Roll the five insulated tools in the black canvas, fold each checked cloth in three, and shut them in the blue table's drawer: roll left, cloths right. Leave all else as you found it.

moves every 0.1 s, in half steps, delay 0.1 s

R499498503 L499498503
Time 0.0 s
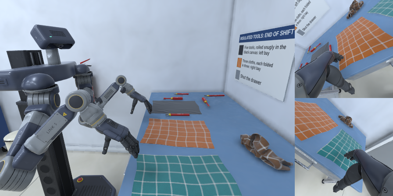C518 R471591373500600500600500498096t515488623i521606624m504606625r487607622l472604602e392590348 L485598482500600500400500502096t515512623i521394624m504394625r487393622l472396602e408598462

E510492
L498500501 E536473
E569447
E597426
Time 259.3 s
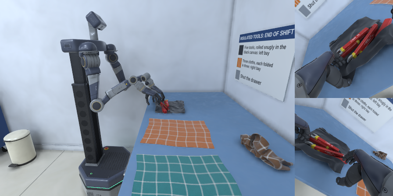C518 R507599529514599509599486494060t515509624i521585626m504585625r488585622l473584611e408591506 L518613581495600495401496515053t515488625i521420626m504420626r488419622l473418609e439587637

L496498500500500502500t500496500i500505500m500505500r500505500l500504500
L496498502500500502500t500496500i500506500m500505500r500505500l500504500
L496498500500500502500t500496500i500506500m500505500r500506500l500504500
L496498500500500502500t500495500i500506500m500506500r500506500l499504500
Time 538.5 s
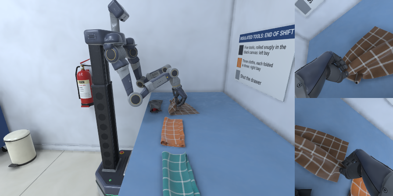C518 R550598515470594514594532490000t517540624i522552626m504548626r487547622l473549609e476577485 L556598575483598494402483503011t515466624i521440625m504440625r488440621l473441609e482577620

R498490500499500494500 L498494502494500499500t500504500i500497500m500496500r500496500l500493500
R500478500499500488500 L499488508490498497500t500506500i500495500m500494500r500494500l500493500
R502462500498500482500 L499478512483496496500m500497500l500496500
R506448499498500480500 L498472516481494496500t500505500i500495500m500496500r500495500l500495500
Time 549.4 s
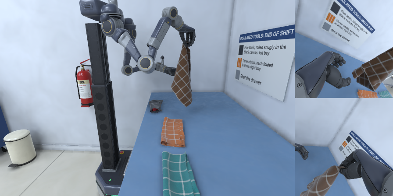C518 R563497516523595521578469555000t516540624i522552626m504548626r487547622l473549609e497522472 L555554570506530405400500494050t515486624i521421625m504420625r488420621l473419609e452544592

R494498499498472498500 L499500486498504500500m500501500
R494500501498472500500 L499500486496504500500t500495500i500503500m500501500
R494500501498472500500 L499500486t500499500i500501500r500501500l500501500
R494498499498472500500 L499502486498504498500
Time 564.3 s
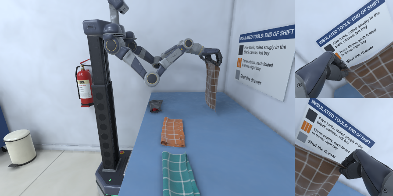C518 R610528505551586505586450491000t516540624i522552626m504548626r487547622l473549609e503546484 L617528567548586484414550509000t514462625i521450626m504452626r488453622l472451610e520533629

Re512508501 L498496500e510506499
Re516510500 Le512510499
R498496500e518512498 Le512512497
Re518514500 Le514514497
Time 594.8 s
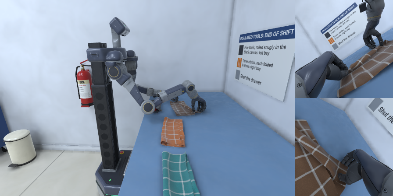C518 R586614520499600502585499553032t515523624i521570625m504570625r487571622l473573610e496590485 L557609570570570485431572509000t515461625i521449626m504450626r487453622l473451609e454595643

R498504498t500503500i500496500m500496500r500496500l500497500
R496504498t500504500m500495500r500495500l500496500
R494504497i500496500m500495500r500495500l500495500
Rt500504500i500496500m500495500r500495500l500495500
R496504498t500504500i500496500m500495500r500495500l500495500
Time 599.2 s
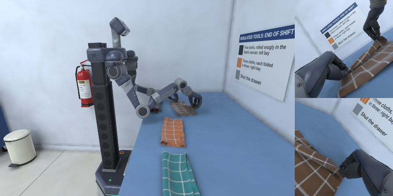C518 R581604517511599509592486537000t515538625i521550626m503547626r487547622l473549609e487596484 L558609570570570485431572509000t515461625i521449626m504450626r487453622l473451609e454595643

R498498500
R496496498502502498500 L498498500
R494494497502504496500 L500496500e510498503
R489490495501506494500 L502492500500498502500e519498504
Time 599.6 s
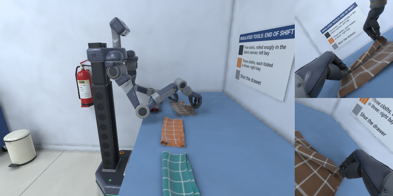C518 R581604517512599510592485536000t515538625i521550626m503547626r487547622l473549609e487596484 L558609570570570485431572509000t515461625i521449626m504450626r487453622l473451609e454595643

R483486494503510492500 L504490500500496504500e520500500
R479486492505514489500 L506490499501494506500e520502496
R475486491506516485500 L506490497501494506500e519504494
R471488491506516483500 L504490498501496506500e517506494
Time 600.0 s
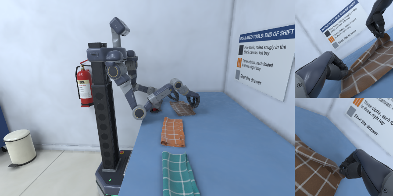C518 R578601516520597511593477528000t515538625i521550626m503547626r487547622l473549609e482599485 L559607570568572487428569506000t515461625i521449626m504450626r487453622l473451609e458595643

R469494493506516483500 L500492498500496504500e516504496
R470500497504514483500 L498494500500494502500e516500500
R468502497504510481500 L496496502e514498501
R466504500504510479500 L494498501500496500500e512498503
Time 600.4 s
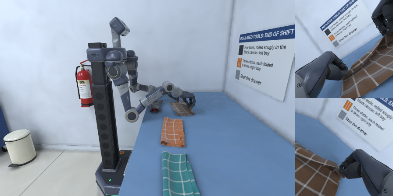C518 R572600515534593512592464516000t515538625i521550626m503547626r487547622l473549609e469604489 L559606570566574489426567504000t515461625i521449626m504450626r487453622l473451609e462595642

R466508500502510480500 L492498501500494500500e512498503
R466510500502510482500 L492498501e510498501
R468510499502510482500 L492498501502496498500
R468512499502508480500 L490500499502496498500
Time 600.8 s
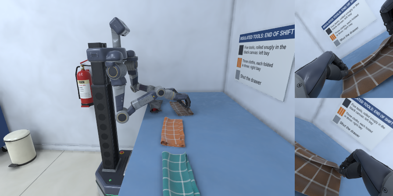C518 R565602514548587511587451508000t515538625i521550626m503547625r487547622l473549609e453607494 L558605571567574492426567502000t515461625i521449626m504450626r487453622l473451609e464595643

R470516501502506480500 L488504499500496498500e506496503
R472518499502504480500 L486506499500496496500e511492511
R472520499502504480500 L486508501500496496500e511492511
R474520501502504482500 L486510501500496496500e509494507
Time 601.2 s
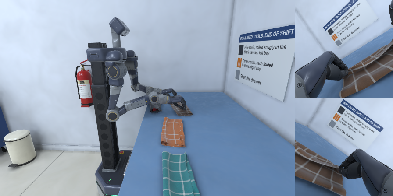C518 R560605515562578510578438504000t515538625i521550626m503547625r487547622l473549609e436606499 L556606571569572494427569499000t515461625i521449626m504450626r487453622l473451609e465594644

R480516500501502486500 L488508499
R484512500499500492500 L490506499502498498500
R488508499499500494500 L494506501
R492506499 L496504498500498498500
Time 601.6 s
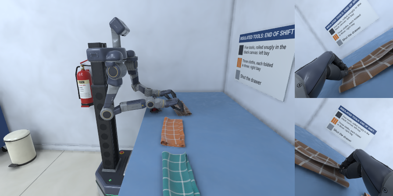C518 R556608515569572509572431503000t515538625i521550626m503547625r487547622l473549609e426604502 L554608571570571496429570498000t515461625i521449626m504450626r487453622l473451609e467593645

R496502498
hold
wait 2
R500498500 L498498500
R500496500 L498496500500500502500
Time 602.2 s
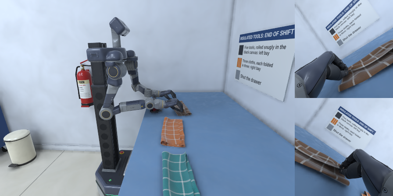C518 R555609514569572509572430503000t515538625i521550626m503547625r487547622l473549609e425603502 L554609571571571496429571498000t515461625i521449626m504450626r487453622l473451609e466593645

R500496500500500502500t501513495i500493497m501499498r500503500l499502501 L500496500t501488496i500506498m500502498r500498500l500498500
R500496500t500507498i500499499m501503500r500505500l499505501 L500496500500500502500t500495498i500502499m500499499r500495500l499495500
R500496500500500502500t500496499i500506499m501510499r499515502l499510500 L500496500500500504500t500505499i500496498m500490500r500491500l499490501
R500496500500500502500t500500499i500504499m500507500r500506500l500506500 L500496500498500504500t500501499i500497499m500496499r500494500l500494500
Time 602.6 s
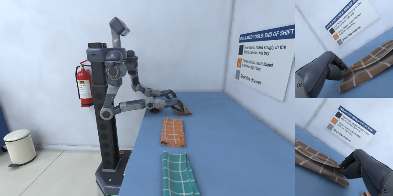C518 R556608515568572509572431503000t515539625i521552626m504550625r487551622l472553610e426603502 L554608571569572496428569498000t515461625i521447626m504449626r487449622l472447609e466593645

R500498498500500502500t500491500i500513500m500512500r501507499l501511500 L500498498498500504500t500509500i500488499m500489500r500490500l501490500
R498498498501500506500t500496500i500506500m500505500l501505500 L498498500501500506500t500504500i500493501m500496500r500494500l501495500
R492500501500500516500t500492500i500507500m500508500r500508500l500507500 L492500499500500516500t500508500i500492500m500492500r500492500l500492500
R486502499499500526500t500496500m500504500r500505500 L486502499499500528500t500504500i500497500m500497500
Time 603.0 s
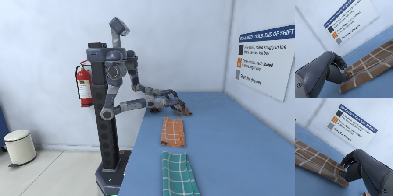C518 R556608515565575509575434503014t515533624i521562625m504561625r488561622l473563609e427604502 L554608571566575496424565497014t515467624i521438625m504439625r487439622l473437609e466594644

R478504498497500532500t500495500i500505500m500505500r500506500l500506500 L478502498499500532500t500505500i500495500m500495500r500494500l500494500
R472504497498500534500t500496500m500504500r500504500 L470502499499500532500t500504500
R468500499499500530500i500503500r500503500l500503500 L468500497499500530500i500497500m500497500r500497500l500497500
R468496497499500526500t500497500i500502500m500502500r500502500l500503500 L468498497499500528500t500503500i500498500m500497500r500498500l500498500
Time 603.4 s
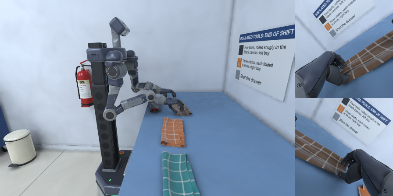C518 R550610514545589508589454504025t515527624i521567625m504567625r488568622l473569609e431605501 L548609571546589495411546497025t515473624i521433625m504433625r487433622l473431609e466595642

R468496499499500524500l500502500 L470494499499500524500m500498500l500498500
R470492499501500524500t500498500i500502500m500502500r500502500l500502500 L470492499498500522500t500502500i500498500m500498500r500498500l500498500
R474488499500500522500 L474490499500500522500e492522459
R478484498498500520500t500498500i500502500r500502500l500502500 L478482498500500520500t500502500i500498500m500499500r500498500l500498500
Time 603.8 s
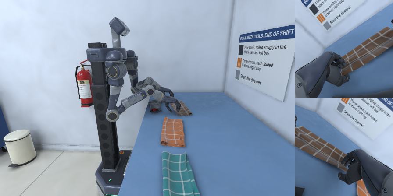C518 R543609514529596508596471503030t515525624i521569625m504569625r488570622l473572609e436606499 L541608571528596494404528496030t515475624i521431625m504431625r487430622l473428609e466598637

R480472500500500518500l500501500 L480468498500500518500m500499500l500499500
R482460500500500516500t500498500i500501500m500502500r500502500l500502500 L483460496499500514500t500502500i500499500m500498500r500498500l500498500e481536393
R488464499499500512500r500501500l500501500 L491462495499500508500i500499500r500499500l500499500e454534352
R494474499499500508500 L494472499501500508500e435518324
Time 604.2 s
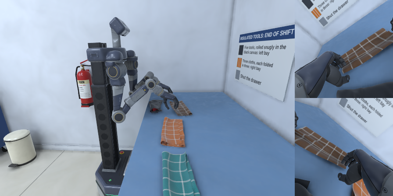C518 R538602514516598507599483503033t515523624i521571625m504571625r488572622l473574609e446607496 L537602570516598493401516497033t515477624i521429625m504429625r487428622l473426609e463605620

R496478500501500508500 L490484503503500510500e442496337
R496478500501500508500 L490486503501500508500e471484374
R500474500499500506500t500498500i500502500m500501500r500501500l500502500 L498476502501500506500t500502500i500499500m500499500r500498500l500498500e498478390
R504462502499500508500 L506462501501500508500e524462371
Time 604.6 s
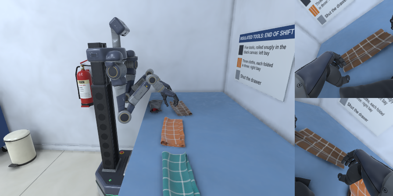C518 R537597514511599507599489503034t514522624i521571625m504572625r488572622l473574609e456607492 L535597570510599493401510497035t515478624i521428625m504428625r487428622l473426609e452605587

R508454501499500512500i500502500m500502500r500502500l500502500 L510452499499500510500t501502500i500498500m500498500r500498500l500498500e544444363
R510456501499500512500 L512454499499500510500e550436380
R510460501501500510500t501499500i500501500r500502500 L510460501501500508500t500501500i500498500r500499500l500499500e545440409
R506470501501500506500 L508470503501500506500i500499500e534452440
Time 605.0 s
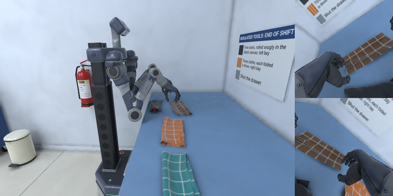C518 R539588514503600507600497503038t514520624i521573625m504574625r488574622l473576609e473603488 L538588570502600493400502496039t515480624i521426625m504426625r487426622l473424609e460594559

R504480504 L506480503e522468463
hold
R500496502500500502500 L498498500500500500500
R498498500
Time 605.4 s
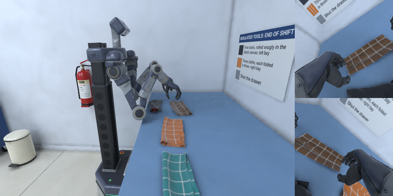C518 R540585514501600507600499503039t515520624i521574625m504574625r488575622l473576609e481600487 L539585570500600493400500496039t515480624i521426625m504426625r487425622l473423609e465587550

hold
hold
hold
R498492502e499492494 L498492502e500492500
R498478502e499478494 L498478502e500478500
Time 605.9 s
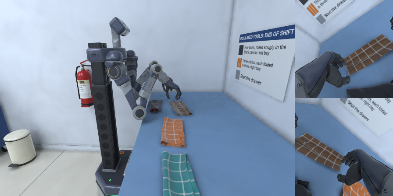C518 R540585514500600507600500503039t515520624i521574625m504574625r488575622l473576609e481600487 L539585570500600493400500496039t515480624i521426625m504426625r487425622l473423609e465587550

R498462500e500464498 L498464500e502464498
R498452500e506456499 L498452500e506454495
R498446502e512452499 L498446500e509448491
R498452502e508454499 L498452502e508452495
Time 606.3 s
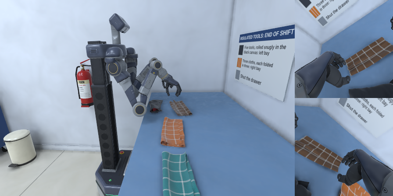C518 R540577514500600507600500503039t515520624i521574625m504574625r488575622l473576609e482592487 L539577570500600493400500496039t515480624i521426625m504426625r487425622l473423609e465580549

R498460502e500460500 L498460502e502460500
R498466500e492464501 L498466502e496466504
R498480500e484474502 L498480500e491478511
hold
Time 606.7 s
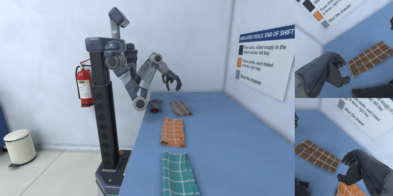C518 R540568514500600507600500503039t515520624i521574625m504574625r488575622l473576609e483583487 L539568570500600493400500496039t515480624i521426625m504426625r487425622l473423609e466570549

R498500502
hold
hold
hold
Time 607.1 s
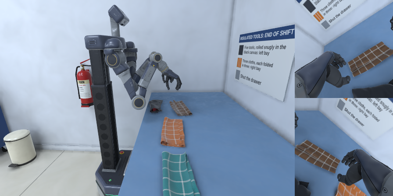C518 R541568514500600507600500503039t515520624i521574625m504574625r488575622l473576609e481582487 L539567570500600493400500496039t515480624i521426625m504426625r487425622l473423609e465570550

L496498502 B495501503
B482502510
B467504518
B460505522
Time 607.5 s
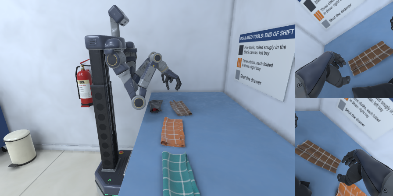C518 R539568516499600507600500504039t515520624i521574625m504574625r488575622l473576609e479582488 L537568572500600494400499495039t515480624i521426625m504426625r487425622l473423609e461570551

B463504520
B475503513
hold
hold
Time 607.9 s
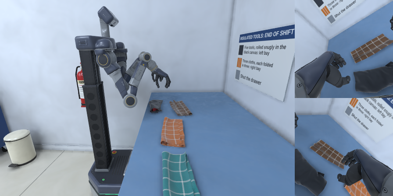C518 R522566526500600507599499510039t515520624i521574625m504574625r488575622l473576609e468582494 L517566582502600493401501489039t515480624i521426625m504426625r487425622l473423609e446570556

hold
hold
hold
hold
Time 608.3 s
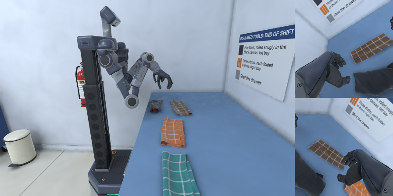C518 R526568525499600507600500510039t515520624i521574625m504574625r488575622l473576609e468582494 L521568581500600493401499489039t515480624i521426625m504426625r487425622l473423609e447570556

hold
hold
hold
hold
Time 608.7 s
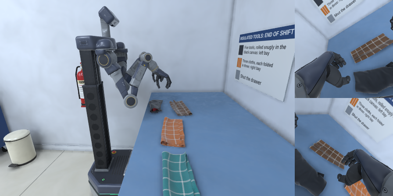C518 R525567525500600507600500510039t515520624i521574625m504574625r488575622l473576609e468582494 L519567581501600493401500489039t515480624i521426625m504426625r487425622l473423609e447570556

R498504500r500499500 L496502500i500501500r500501500
R502510500i500501500r500498500l500499500 L496508500500502500500i500500501r500502500l500502500e488496494
R510518498502502500500t500504500i500498500m500499500 L498518500500504500500t500496500i500502500m500501500e482496495
R516524495t500503500m500497500r500497500l500498500 L500524498500506500500t500497500i500504500m500504500r500503500l500502500e478502499
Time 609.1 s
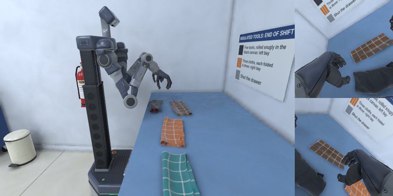C518 R526569525500600507600500510039t515520624i521574625m504574625r488574622l473576609e467583494 L519568581501600493401500490039t515480624i521426626m504426625r487426622l473424609e446569556

R520532495504504500500i500499500m500499500l500497500 L500530498500506500500t500497500i500503499m500501500l500502500e474502499
R522538495504504500500t500506499i499497500m500498500r500496500l500496500 L500536498500506500500t501493499i500505499m500502499r500504500l500504500e472500497
R524538493504504500500t499500500i500499500 L500538496500508498500t500501500i500501500m500501500e472506505
R524538493t500503500i500499500r500497500l500497500 L498536496500508498500t500497500i500502500m500502500r500504500l500504500e475516517
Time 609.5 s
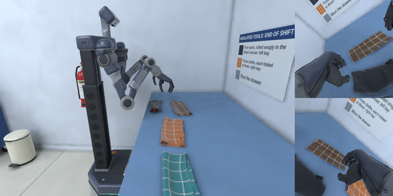C518 R530576524499600510600500508033t515524624i521572625m504572625r488571622l473573609e461585494 L520575581500600493400500494031t515475624i521430625m504428625r487430622l473427609e440569555

R524538495504502500500t500500501i500498500m500498500r500497500l500497500 L498536498500506500500t500500501m500502501r500502500e479518523
R524538495504504500500t500503500i500496500m500496500r500497500l500496500 L500536498500506500500t500499500i500501500m500501500r500503500l500503500
R522534495t500503500m500496500 L500532496500506500500t500495499i500503500m500502500
R516528495502502500500t500503500i500496500m500496500r500498500 L500526498500506500500t500499500i500499500m500501500l500502500
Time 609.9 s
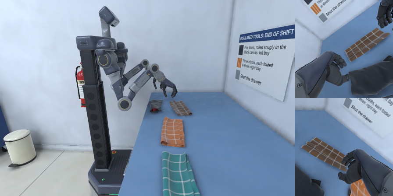C518 R536584523499599512600500505028t515526624i521569625m504569625r488567622l473569609e457586494 L520583580500600493400500500028t515474624i521432625m504431626r487433622l473431609e435573560

R512518496502502498500i500499500m500501500 L498518500t500496500i500501500m500502500
R508512498502502498500t500506499i500497500m500499500 L498512500498502500500t500500501i500502501m500503500
Rt500501500i500500501m500500501 L498506500t500498500i500502500m500501500
Rt500505499i500497500m500498500 Lt500493498i500505499m500503499
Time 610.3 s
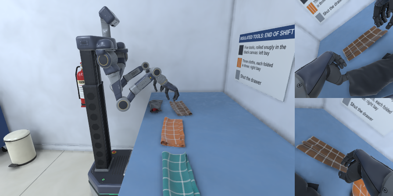C518 R539589522500599514600500504021t515530624i521566625m504567625r488565622l473567609e455587495 L520588579500600493400500503023t516471624i521433625m504433625r487435622l473433609e432575562

Rt500499500i500499500m500499500 Lt499500500i500501500m500502500
Rt500498501m500498500
hold
hold
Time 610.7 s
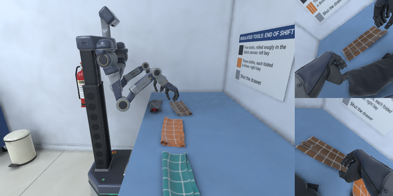C518 R539589522500599514600500504018t515531624i521564625m504565625r488565622l473567609e455587495 L520588579500600493400500503019t515469624i521436625m504435625r487435622l473433609e432575562

R498500502 L498500502
R498500504
hold
hold
R498498500
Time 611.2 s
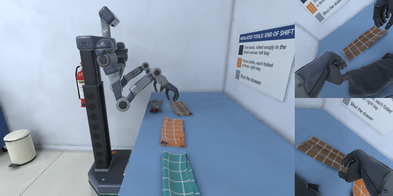C518 R539590522500599514600500504019t515530625i521564625m504564625r488565622l473567609e455587495 L520588579500600493400500503020t515470624i521435626m504436625r487435622l473433609e432575562

hold
L496500502
L494504500
L488512498500502502500e491514522
L482518499500502506500e485524539
L478524499500502506500e482528549
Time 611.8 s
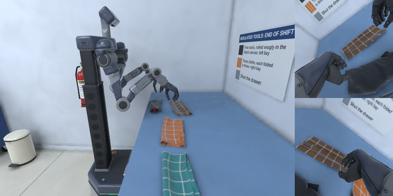C518 R539590522500599514600500504019t515530625i521564625m504564625r488565622l473567609e455587495 L519590579498600493400498504020t515470624i521435626m504436625r487435622l473433609e431576564

L476528501502502506500e480530561
L474526505502502508500e485534575
L478522509502500508500e493532586
L484518511e501530594
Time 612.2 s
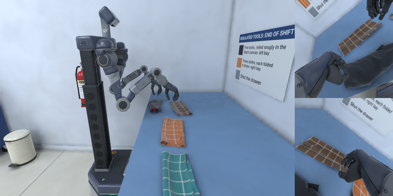C518 R539589522500599514600500504019t515530625i521564625m504564625r488565622l473567609e455587495 L513596580493600494400493505020t515470624i521435626m504436625r487435622l473433609e426583578

L492510512502500502500e514528596
L502498512502500500500e530522595
L510488508500498498500e541514593
L516482501500498496500
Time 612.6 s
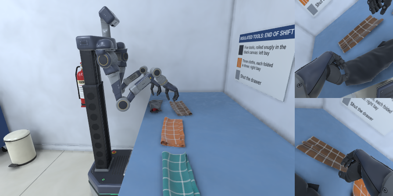C518 R539589522500599514600500504019t515530625i521564625m504564625r488565622l473567609e455587495 L513597582492600496400492504020t515470624i521435626m504436625r487435622l473433609e429589598

L518476497500498494500e553502572
L518472493498500492500e550498552
L518470489496500492500e548496540
L514474491496500494500e543494530
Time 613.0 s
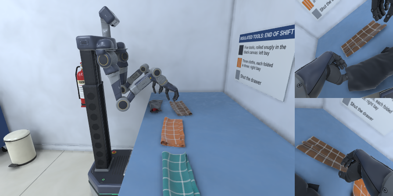C518 R539590522500599514600500504019t515530625i521564625m504564625r488565622l473567609e455587495 L518592581497600495400497504020t515470624i521435626m504436625r487435622l473433609e440589614

L510480492498500496500e531494521
L506488494e518496511
Le506500504
hold
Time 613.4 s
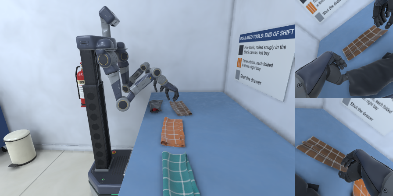C518 R539589522500599514600500504019t515530625i521564625m504564625r488565622l473567609e455587495 L520588579499600493400500503020t515470624i521435626m504436625r487435622l473433609e447588619

hold
R500500500 L504502498498500498500
R504504500l499499500 L510504496i500501500r500501500
R508506500 L518508491
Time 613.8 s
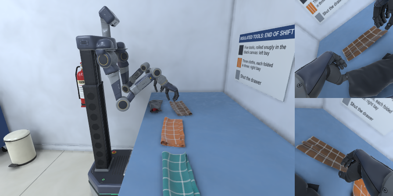C518 R540590522500599514600500504019t515530625i521564625m504564625r488565622l473567609e455587495 L521589579500600493400500503020t515470624i521435626m504436625r487435622l473433609e447588619

R512510498500500498500t500501500i500499500m500499500r500499500l500499500 L528510487498498498500t500499500i500501500l500501500
R516514497 L535514485m500501500
R516516497500500498500m500499500r500499500l500499500 L541518482498496498500i500501500r500501500l500501500
R518514497500500496500 L543518480496496496500m500501500
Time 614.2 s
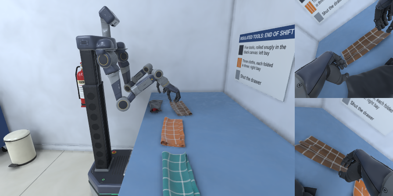C518 R543593522500599514600499504018t515530625i521563625m504563625r488564622l473566609e455587495 L528592576501600492400501502019t515470624i521437626m504436625r487436622l473434609e452587621

R518514497t500501500i500499500m500499500r500499500l500499500 L543516480496498496500i500501500r500501500l500501500
R516516497 L541516480496498496500t500499500m500501500
R518516499500500496500t500502500r500499500l500499500 L541518480496496496500i500501500r500501500l500501500e534490511
R518516499t500501500 L543518480t501495499i500503499m500501500
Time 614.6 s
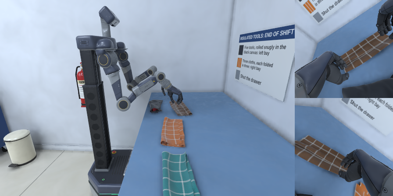C518 R547596521502599514600498504016t515531625i521562625m504562625r488563622l473565609e456586495 L538596571503599489400503499017t515469624i521438626m504437625r487437622l473435609e459585623

R518516499i500499500m500499500 L541516482498498496500t500499500i500501500l500501500
R516512497500500498500 L537514485498496496500m500501500
R512510498502500496500 L530512487
R508506498 L520508489498498498500
